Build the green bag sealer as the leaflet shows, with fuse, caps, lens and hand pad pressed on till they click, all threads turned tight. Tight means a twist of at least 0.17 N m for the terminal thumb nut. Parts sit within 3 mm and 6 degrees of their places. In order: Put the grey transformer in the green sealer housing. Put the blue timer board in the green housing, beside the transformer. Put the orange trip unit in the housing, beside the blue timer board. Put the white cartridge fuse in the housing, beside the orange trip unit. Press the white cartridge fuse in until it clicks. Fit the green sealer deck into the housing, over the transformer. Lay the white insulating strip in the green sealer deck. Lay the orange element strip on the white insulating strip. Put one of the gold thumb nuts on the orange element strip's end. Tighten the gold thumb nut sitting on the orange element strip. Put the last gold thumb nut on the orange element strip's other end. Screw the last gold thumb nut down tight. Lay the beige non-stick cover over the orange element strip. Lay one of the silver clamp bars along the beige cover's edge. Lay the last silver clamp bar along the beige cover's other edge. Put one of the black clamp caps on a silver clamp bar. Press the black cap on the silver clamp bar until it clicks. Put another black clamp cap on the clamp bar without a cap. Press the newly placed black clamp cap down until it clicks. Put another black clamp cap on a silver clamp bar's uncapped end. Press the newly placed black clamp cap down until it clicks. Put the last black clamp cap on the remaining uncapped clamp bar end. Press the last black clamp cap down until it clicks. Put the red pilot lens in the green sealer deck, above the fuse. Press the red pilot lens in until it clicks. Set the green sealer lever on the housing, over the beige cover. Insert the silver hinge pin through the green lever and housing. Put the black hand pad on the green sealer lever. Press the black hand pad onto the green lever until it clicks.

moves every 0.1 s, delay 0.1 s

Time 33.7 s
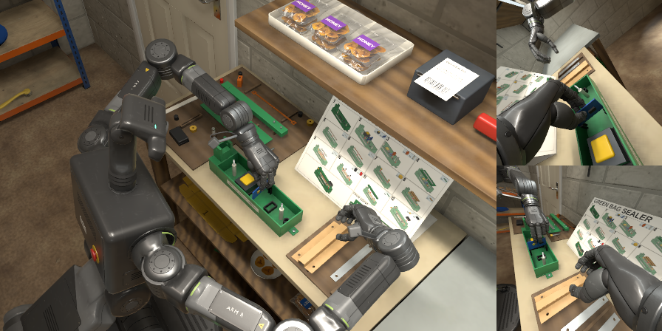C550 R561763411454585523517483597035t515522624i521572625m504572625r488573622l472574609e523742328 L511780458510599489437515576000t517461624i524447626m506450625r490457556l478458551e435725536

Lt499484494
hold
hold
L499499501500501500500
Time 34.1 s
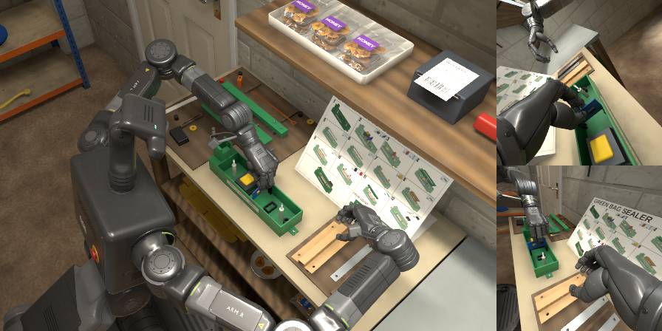C550 R561763411454585523517483597035t515522624i521572625m504572625r488573622l472574609e523742328 L511780458510599489437515576000t517461624i524447626m506450625r490457556l478458551e435725536

L499499500500505500500
L500500500500508500500
L500500500500510500500
L499500500500509500500
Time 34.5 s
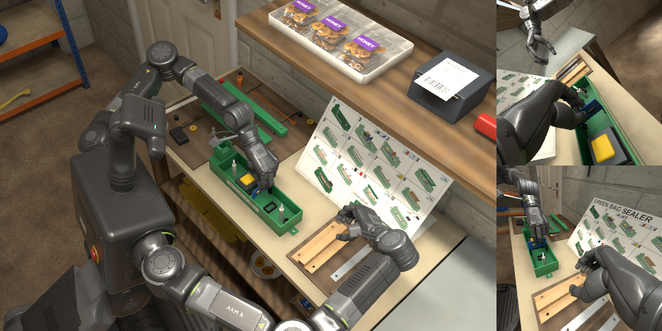C550 R561763411454585523517483597035t515522624i521572625m504572625r488573622l472574609e523742328 L511780458509599488441515579000t517461624i524447626m506450625r490457556l478458551e436727536

L499500500
L499501500500502500500t498484494m499508496
hold
L499500500
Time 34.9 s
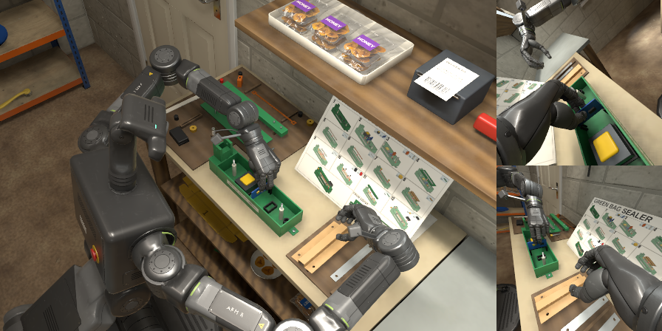C550 R561763411454585523517483597035t515522624i521572625m504572625r488573622l472574609e523742328 L511781458508599488448515584000t517461624i524447626m506450625r490457556l478458551e437731536

L499500501
L498500501499499500500
L499500501499499501500
L499501500499500501500
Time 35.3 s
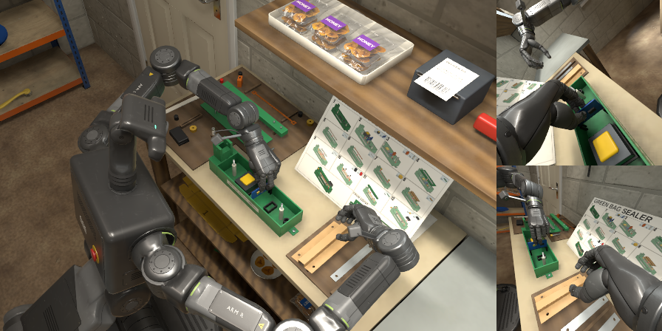C550 R561763411454585523517483597035t515522624i521572625m504572625r488573622l472574609e523742328 L511781458508599487448515584000t516461624i524447626m506450625r490457556l478458551e437731536

L499503500
L499504500
L499505501
L499505501e501500500
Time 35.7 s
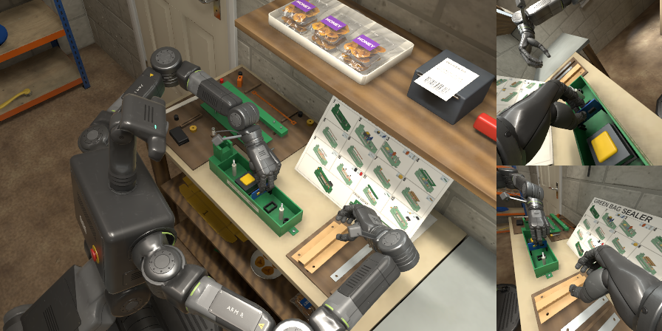C550 R561763411454585523517483597035t515522624i521572625m504572625r488573622l472574609e523742328 L511782458507599486448515584000t516461624i524447626m505450625r490457556l478458551e438732536

L498505500
L498504500t498484494i498509496m500507496
L499504500
L499505500
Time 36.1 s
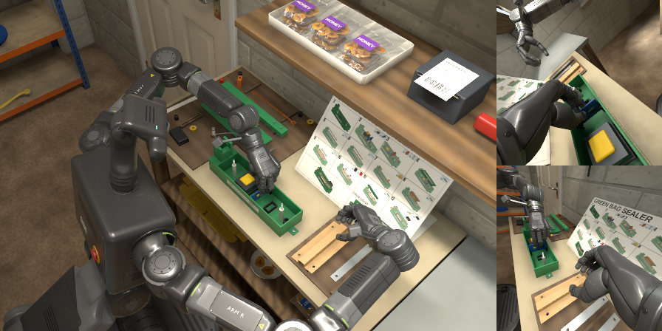C550 R561763411454585523517483597035t515522624i521572625m504572625r488573622l472574609e524743328 L511785458507599486448515584000t516462624i524447626m506450625r490457556l478458551e438732536

L499505500
L499505500
L499505500
L499505500
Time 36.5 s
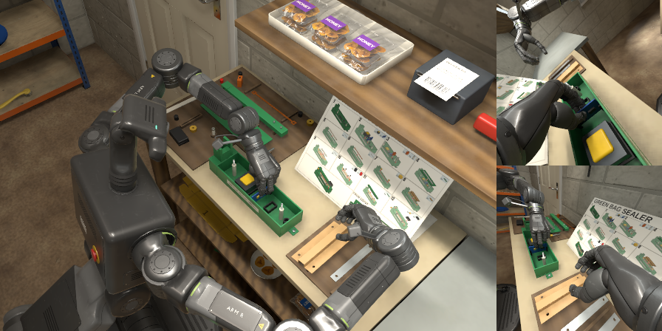C550 R561763411454586523517483597035t515522624i521572625m504572625r488573622l472574609e524743328 L511787458507599486447516584000t516462624i524448625m506450624r490457556l478458551e438734536

hold
hold
hold
hold
L498501500499500498500t497483494m499506498
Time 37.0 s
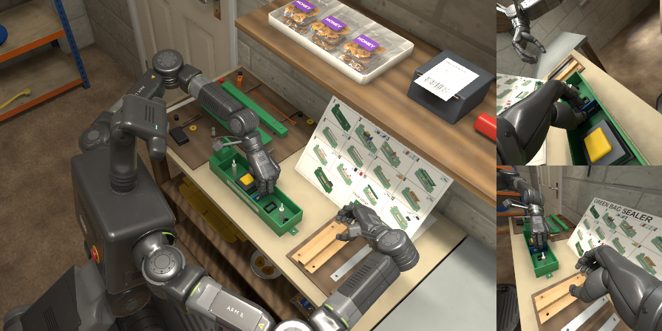C550 R561763411454585523517483597035t515522624i521572625m504572625r488573622l472574609e524743328 L511789458507599486447515584000t516462624i524448625m506450624r490457556l478458551e438734537

L497501500498500497500
L498501500
L499501500499500499500
hold
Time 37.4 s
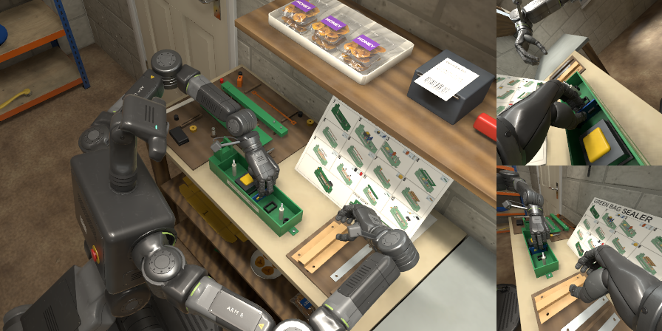C550 R561763411454585523517483597035t515522624i521572625m504572625r488573622l472574609e524743328 L511789458510598485448518583000t515462624i524448625m505450625r490457556l478458551e437735537

hold
L499499500
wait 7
Lt498486495i498507498m500504498
Lt499495498i499503499m500502499
Lt500501500i500499500m500499500
Lt500501500m500499500
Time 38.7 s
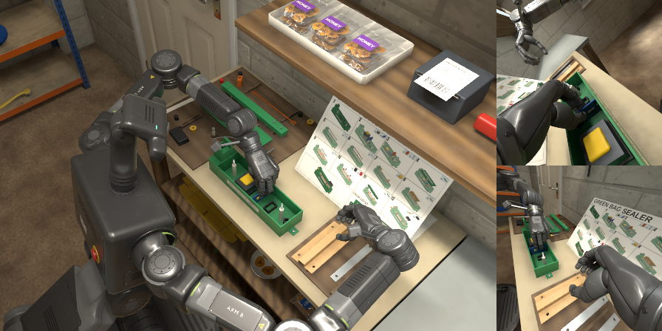C550 R561763411454585523517483597035t515522624i521572625m504572625r488573622l472574609e524743328 L511789458510598485448519583000t515462624i524448626m505450625r490457556l478458551e437736538

Lt500501500i500498500m500498500
Lt499502500i500497500m500497500
Lt499505500i500494500m500494500r500500501l500500501
Lt499506500i500493500m500491500r500501504l500502504
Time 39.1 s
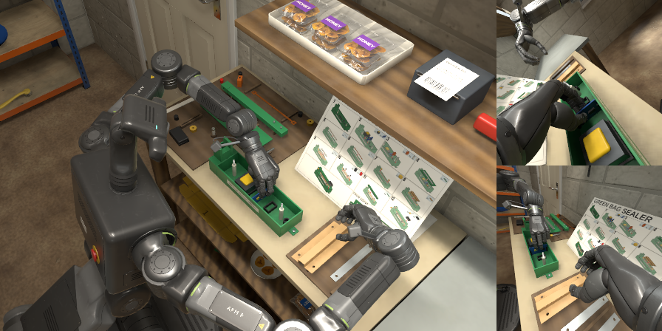C550 R561763411454585523517483597035t515522624i521572625m504572625r488573622l472574609e524743328 L511789458510598484448519583004t515466625i524445625m505447625r490457556l478458551e437736538

Lt500503500l500501503
Lt500499500m501496500r500502506l501502505
Lm501498500r500500504l500500503
L498495501r500500504l500500503
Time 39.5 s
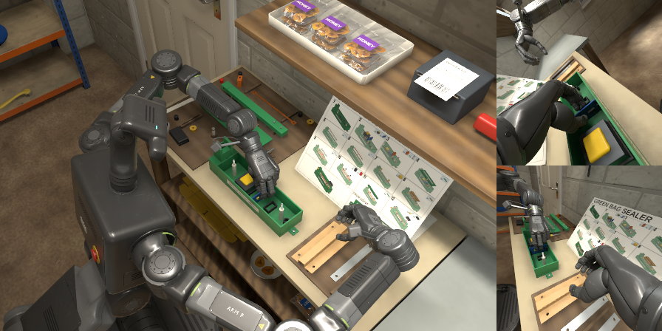C550 R561763411454585523517483597035t515522624i521572625m504572625r488573622l472574609e524743328 L511789458510598484448519583015t515469625i524439625m506439625r490459560l478460555e437736538

L499491501r500500502l500500502
L499485500r500500502
L499481500l501500501
L499482500r500500502l501500501
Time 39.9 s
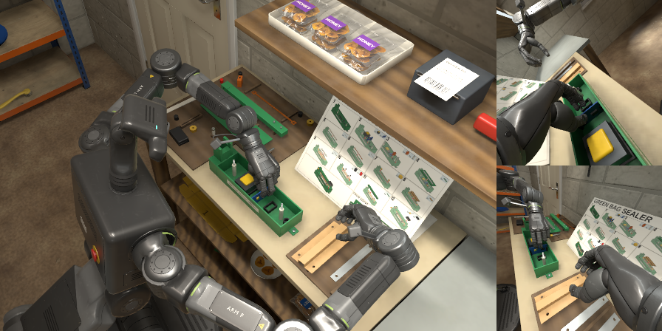C550 R561763411454585523517483597035t515522624i521572625m504572625r488573622l472574609e524743328 L511786458510598484448519583014t515468625i524439625m506438625r490459564l478460558e437735538

L499487501r500501501
L499492500r500501501l500501501
hold
hold
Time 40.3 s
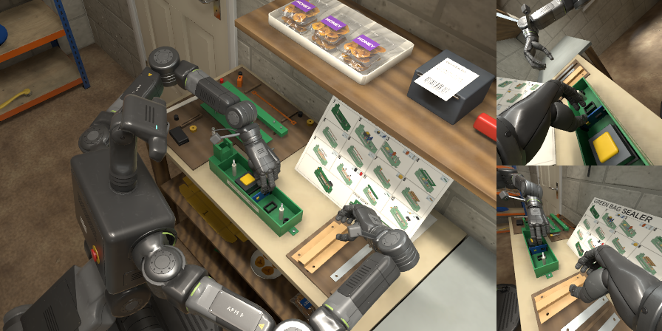C550 R561763411454585523517483597035t515522624i521572625m504572625r488573622l472574609e524743328 L511780458510598484448519583014t515468625i524439625m506438625r490460566l479461559e436733537

hold
Li500499500
Lt500507501i500491502m499505496
Lt500521502i498476503m499516482
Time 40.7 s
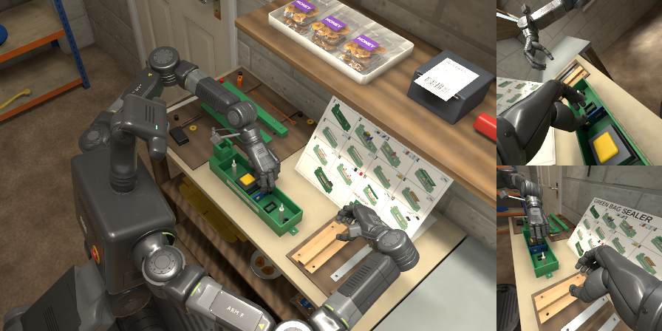C550 R561763411454585523517483597035t515522624i521572625m504572625r488573622l472574609e524743328 L511780458510598484448519583014t515468625i524438626m506439625r490460566l478461560e436733537

Lt500535500i493464500m499519464
Lt500537497i493466496m499511460
Li495479495m500503473
Li498491497m501499486
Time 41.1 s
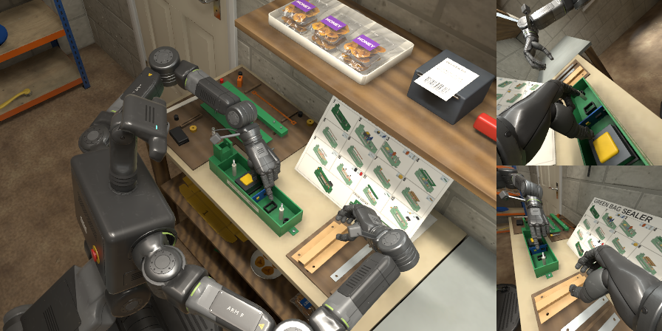C550 R561763411454585523517483597035t515522624i521572625m504572625r488573622l472574609e524743328 L511780458510598484448519583054t515500626i519403627m504458590r490460566l478461560e436733537

Li497496499m501499493
Li498497499
hold
hold
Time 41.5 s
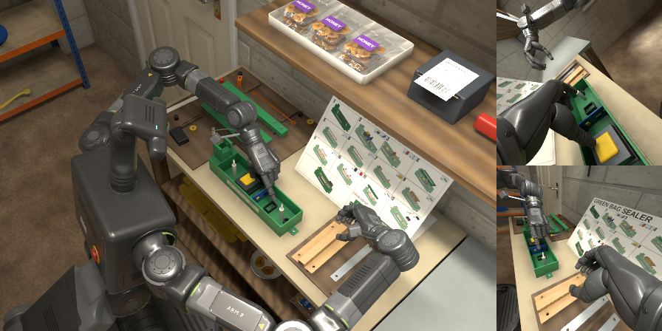C550 R561763411454585523517483597035t515522624i521572625m504572625r488573622l472574609e524743328 L511780458510598484448519583071t515512623i515395624m506456575r490460566l478461560e436733537

L497497509501498500500t500496501i500501500
L496496520501496500500t500488502i499506502
L494494537502493500500t500484501i499511501e476496511
L492493549502491501500t500486500i500515501e469496513
L490493559503490501500t500490500i500512500e463497514
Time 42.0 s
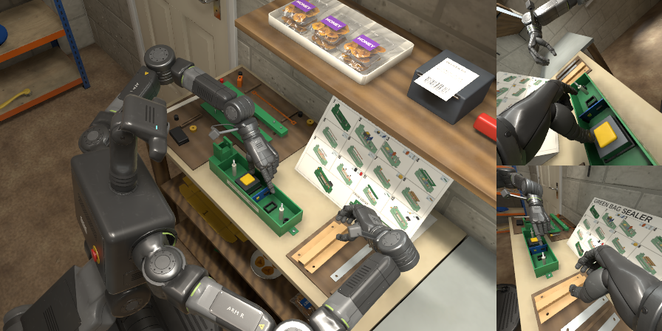C550 R561763411453585523517483597035t515522624i521572625m504572625r488573622l472574609e524743328 L510780466511598486444517581058t515501625i515401625m506456574r490460566l478461560e431732540

L490496563504489501500t500489500i500510500
L490498565504489501500t500486500i500512500
L490498565504488501500t500487500i500511500
L490499566504488501500t500490500i500511500e470502506
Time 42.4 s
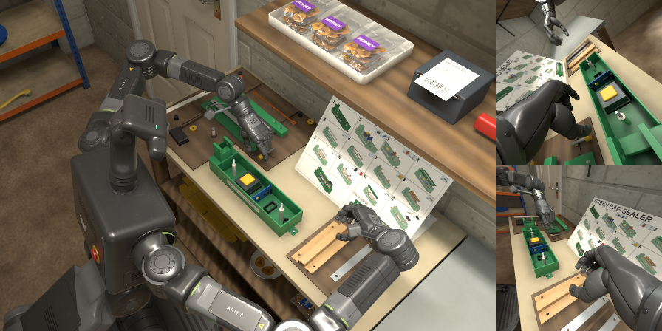C550 R561763411454585523517483597035t515522624i521572625m504572625r488573622l472574609e524743328 L507778491511599493432513572035t515486625i515417626m506456574r490460566l478461560e416732545

L491499565504488501500t500499500i500505500e474501504
L490499564504489501500t501498499i501506499m500500499r500500499l501500499e477503503
L490499564504489501500t500501500i500503500m500501500r500499500l501500500e481503502
L491499564504489501500t500497500i500505500r500500501
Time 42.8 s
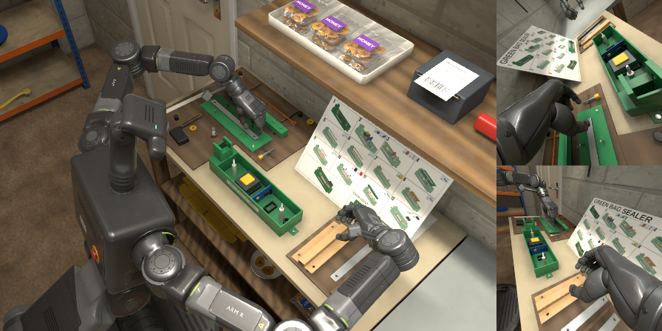C550 R561762411454585523517483597035t515522624i521572625m504572625r488573622l472574609e524743328 L504778514511599498422509562023t515479625i515426626m506456574r490460566l478461560e404734548

L491499565504488501500t500497500m500500501r500500501
L490499564504488501500
L490499564504489500500t501491498i501509498m500499498r500500498l500499498e496501501
L491499564504489500500t500499500i500502500m500499500r500500499l500499500e499499500
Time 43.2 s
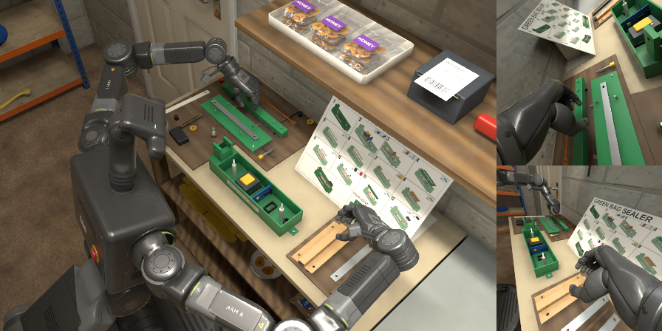C550 R561763411454586523517483597035t515522624i521572625m504572625r488573622l472574609e524743328 L500778541509599505413505549017t515476624i515431625m506457574r490460567l479461560e398735548

L491499565504488501500t500494499i501507499m500500499r500500498l500500499e505499500
L491497563504488501500t499503501i499496501m500500501r500500501l500500501e509500500
L491499562504489501500e512501499
L492500556504490501500l500500501e515500499
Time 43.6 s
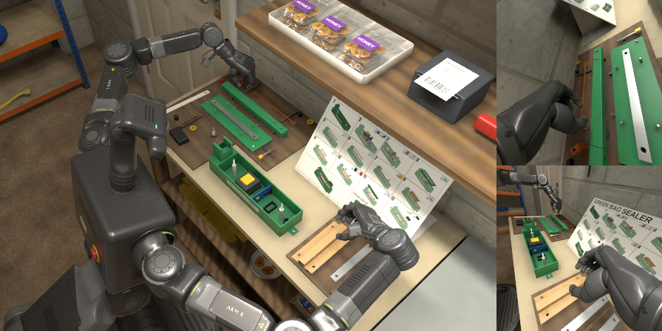C550 R561762411454586523517483597035t515522624i521572625m504572625r488573622l472574609e524743328 L496778571506599511405502532010t516471623i516436625m506456573r490460565l479461559e399735548

L493500548504491501500
L495503535503493500500
L497506522502496500500
L498510510
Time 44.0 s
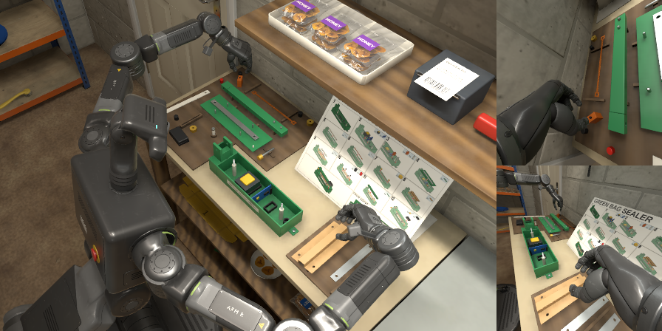C550 R561763411454586523517483597035t515522624i521572625m504572625r488573622l472574609e524743328 L493779591504599516402500520015t515474624i515432625m506456574r490460566l478461560e405736548

L499511503
L499508500
L499504499
hold
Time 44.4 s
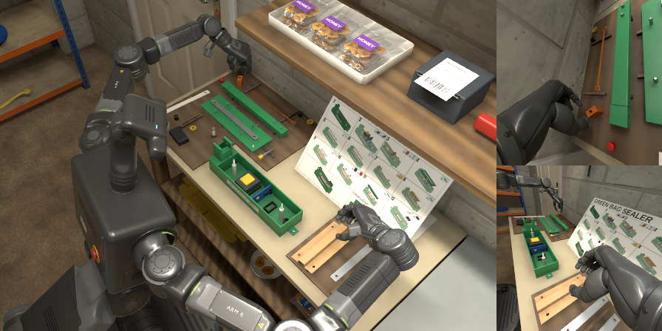C550 R561763411454586523517483597035t515522624i521572625m504572625r488573622l472574609e524743328 L493783594503599517402500519015t515475624i515432625m506456574r490460566l478461560e406738548

hold
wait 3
L500498498
hold
hold
